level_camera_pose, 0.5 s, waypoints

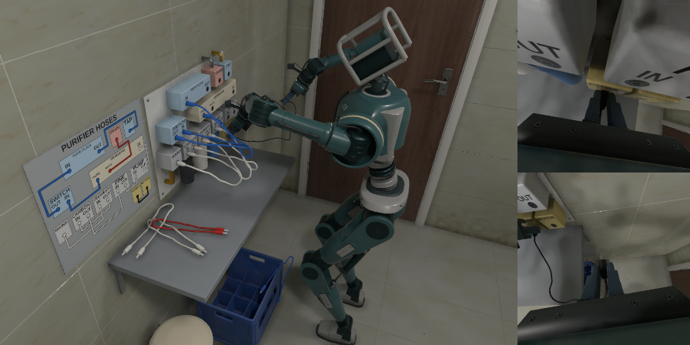R 131 709 1655, -56 81 17, 27 -1 96, 13. L -114 803 1492, -50 84 21, 38 -1 93, 13. Base. Camera 1763, 1 56 83, 100 -1 0
R533677664444581517527499596013 L471701623450584521538499593013 B500500500

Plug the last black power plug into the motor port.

R533677664444581517527499596000 L471700623449583522538499593028
